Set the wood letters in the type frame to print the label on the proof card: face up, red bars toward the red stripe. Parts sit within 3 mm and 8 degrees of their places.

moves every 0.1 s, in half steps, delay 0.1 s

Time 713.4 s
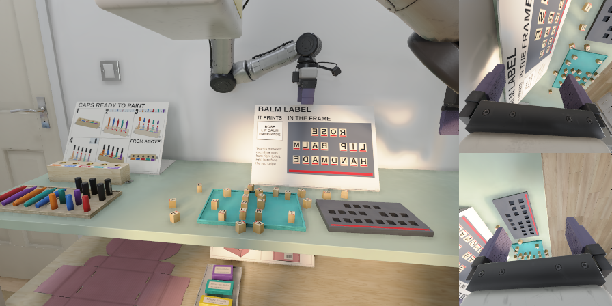C515 R615531375500600500487500401094e560492315 L564521478500600500487500401094e492498511

hold
R500496500 L500496500
R500484500e500484500 L500484500e500484500
R500466500e500466500 L500466500e500466500
R500452500e500454500 L500452500e500454500
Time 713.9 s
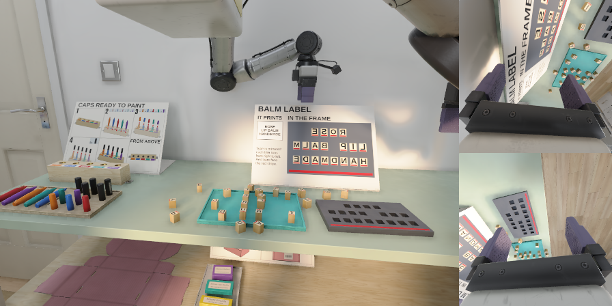C515 R615527375500600500487500401094e560489315 L563517478500600500487500401094e492495511

R500446500e502452499 L500444500e502452501
R500446500e502452499 L500446500e502452501
R502450499e502454499 L502452501e502454501
R500460500e500458500 L500460500e500458500
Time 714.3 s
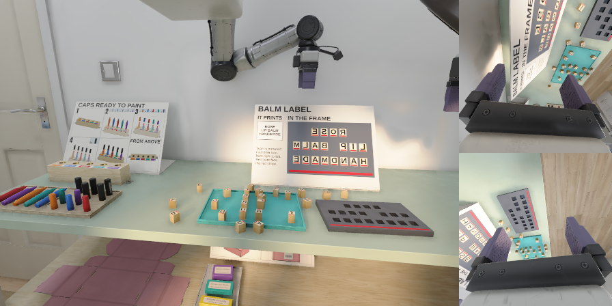C515 R615516375500600500487500401094e560479315 L564506478500600500487500401094e493485511

R500462500e500460500 L500462500e500458500
R500462500e500460500 L500462500e498458499
R500462500e498458501 L500462500e498458499
R500468500e496460501 L500468500e495460497
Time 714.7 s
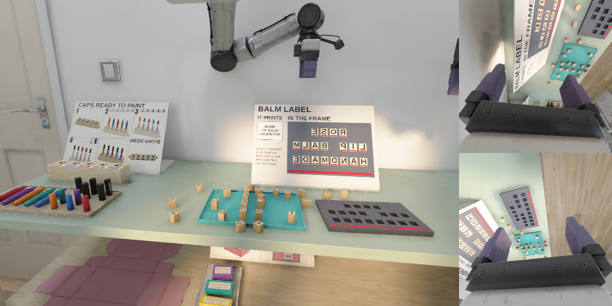C515 R615508374500600500487500401094e560470315 L564498478500600500487500401094e493476511

Re498476501 Le495474497
L500496500
R498502501
hold
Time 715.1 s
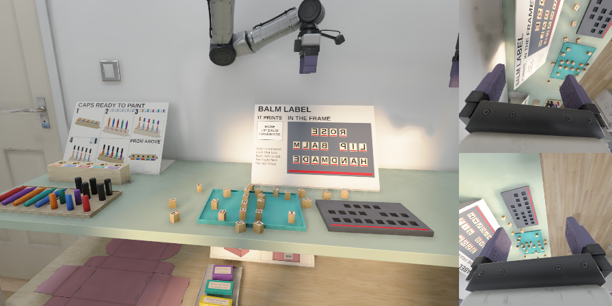C515 R615506375500600500487500401094e559467315 L564496478500600500487500401094e492473511

L500498500
L499500496498500499500
R493502498 L495512466475496492500e475498500
R482508494 L489526424446492483500e443506488
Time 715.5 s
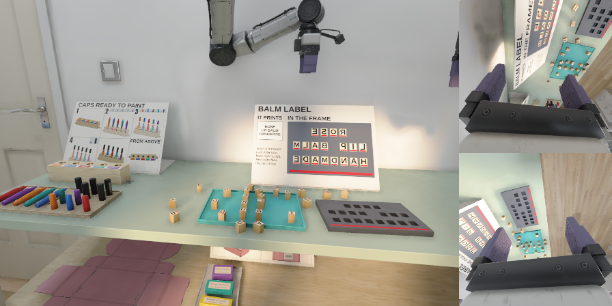C515 R615506375500600500487500401094e559467315 L564497476502600494487494401094e490473511

R460520488 L479524396422480477500e407544445
R441532480 L473510387406468473500
R425544474 L467490405405454475500
R414550473 L461474438411446482500
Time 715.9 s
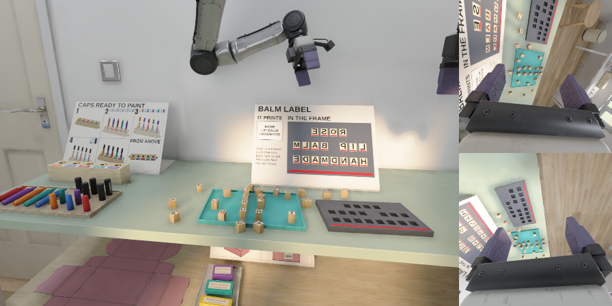C515 R604512371500600500487500401094e553474308 L558499455526576441501439421094e468485492

R411552474 L458470472426448492500
R410554472 L456472491440454499500
R410554472 L463480499459466502500
R411554474 L472488503474478505500
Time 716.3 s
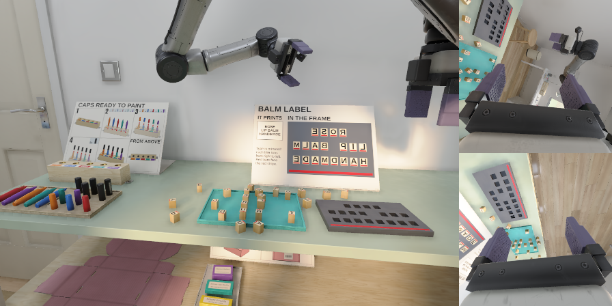C515 R585523365500600500487500401094e540484297 L550494451550546426520411458094e448488470

R410554472e440528452 L484494502
R410552472 L494498502496498501500
R410552472 L500500500
R409552474
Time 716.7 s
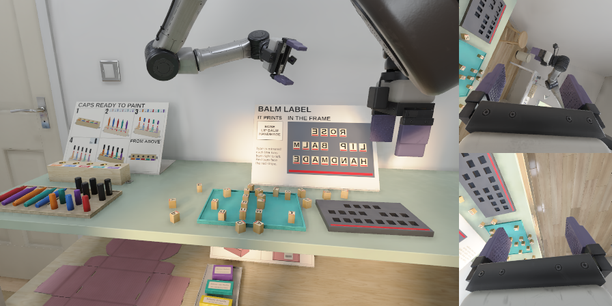C515 R566534360500600500487500401094e527490288 L548493452553542426522409464094e445487467

R408554472
R410552472
R410552472
R410552472e437506465
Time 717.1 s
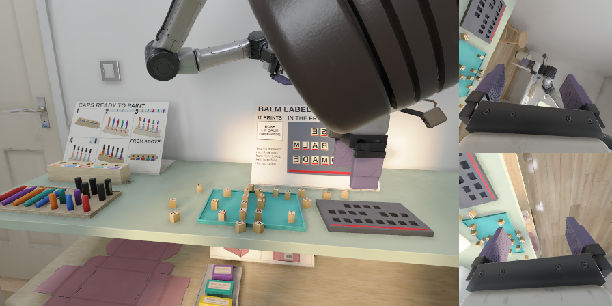C515 R547545354500600500487500401094e512494280 L547493452552542426522409464094e445487467

R410554472e439502464
R410552472
R415548475
R426542478
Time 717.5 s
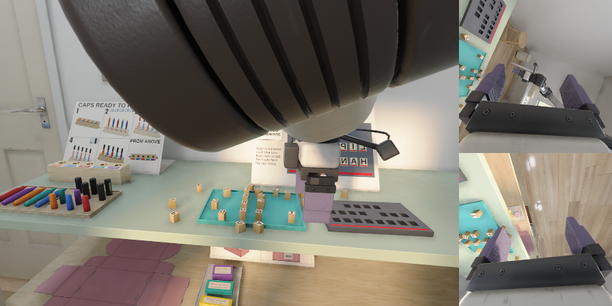C515 R528556348500600500487500401094e499494273 L547493452552542426522409464094e445487467

R448532484
R466520490
R484508496
R493504498
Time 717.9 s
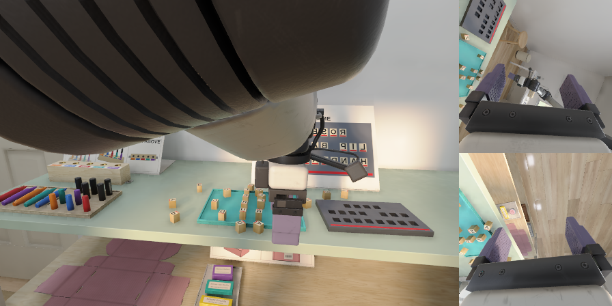C515 R520561346500600500487500401094e493494271 L547493452552542426522409464094e445487467

hold
hold
hold
B500500503
B499500509
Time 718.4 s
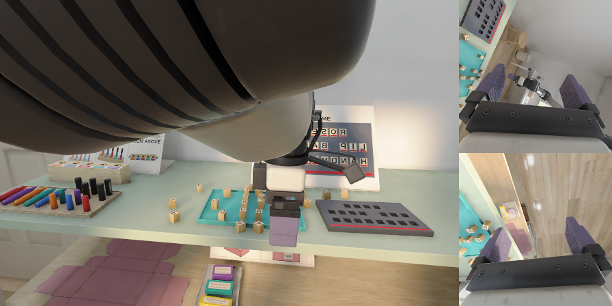C515 R520561346500600500487500401094e494494271 L547493452553542426522409464094e445487467

B499500518
B498500526
B498500534
B497500542
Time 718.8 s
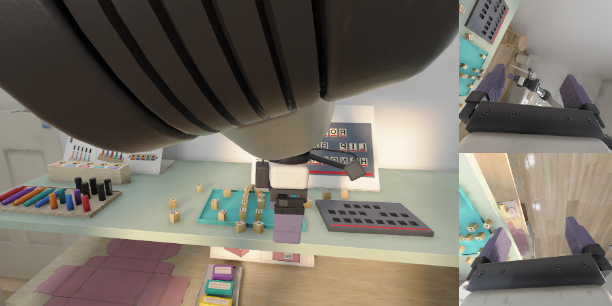C515 R522561349500600500494500400094e500494273 L542493456558542430525409466094e438487465

B496500549
B496501556
B495501562
B495501567
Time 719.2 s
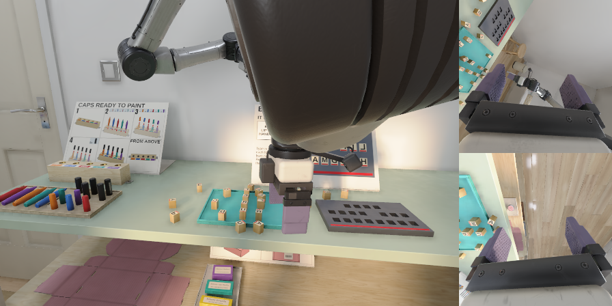C515 R525561357500600500509500400094e515494278 L527493466568542440530409470094e424487457

B494501572
B494502577
B494502581
B493502583
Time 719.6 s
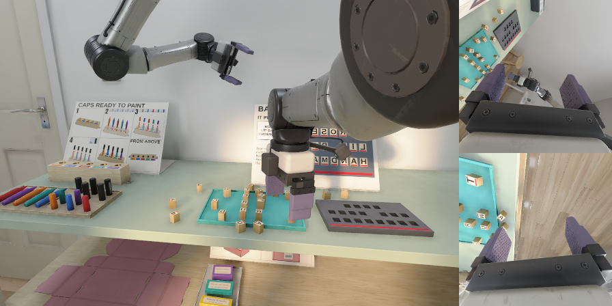C515 R526561368500600500531500405094e534494289 L505493475579542456536409477094e405487444

B493503585
B494504586
B494504587
B494504587
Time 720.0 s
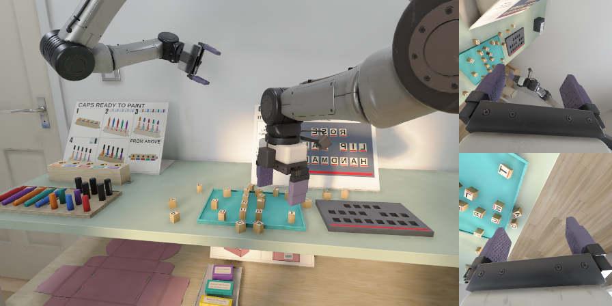C515 R525561381500600500554500416094e552494307 L478493480588542477540409487094e389487425

B494505585
B495505583
B496505581
B496505578
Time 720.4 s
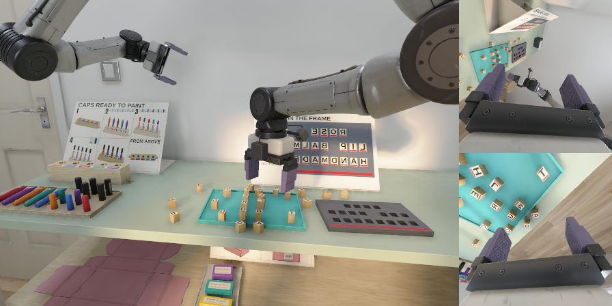C515 R520561394500600500572500431094e565494329 L451493479591542499542409497094e378487405

B496505573
B497505567
B498504562
B498503556
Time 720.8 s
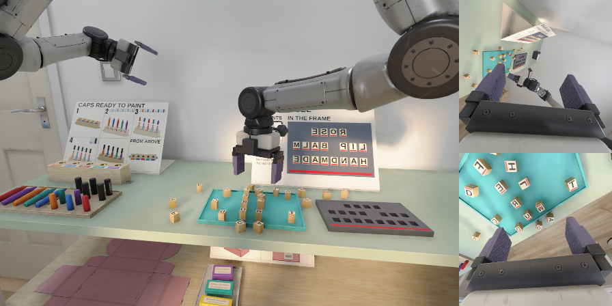C515 R514561405500600500585500447094e571494350 L429493474589542517542409505094e373487386

B498503550
B499503542
B500503535
B500502527
